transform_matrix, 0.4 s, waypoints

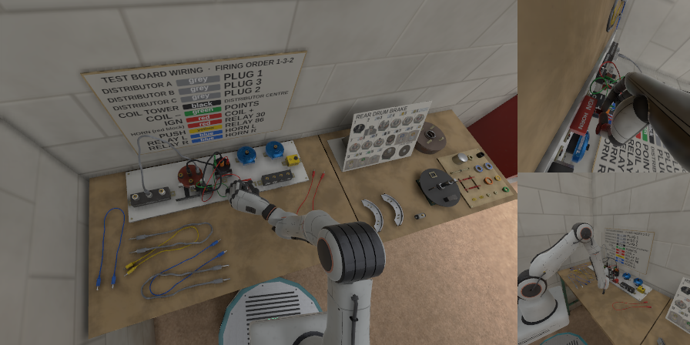R 698 186 71, 95 11 -30, -10 99 5, 0, tips 24 53 154, 27 78 157, 9 64 88, -15 61 79, -31 60 72. Base. Camera 300 244 989, 42 -14 -89, -9 -99 11
matrix: -0.301 -0.098 0.948 0.698 0.019 0.994 0.109 0.186 -0.953 0.051 -0.298 0.071; gripper: 0.000; thumb: 0.024 0.053 0.154; index: 0.027 0.078 0.157; middle: 0.009 0.064 0.088; ring: -0.015 0.061 0.079; little: -0.031 0.060 0.072
base: 0.000 0.000 0.000

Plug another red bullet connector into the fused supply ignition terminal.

matrix: -0.305 -0.099 0.947 0.697 0.016 0.994 0.109 0.186 -0.952 0.048 -0.302 0.057; thumb: 0.028 0.074 0.143; index: 0.030 0.058 0.145; middle: 0.009 0.065 0.089; little: -0.030 0.060 0.072
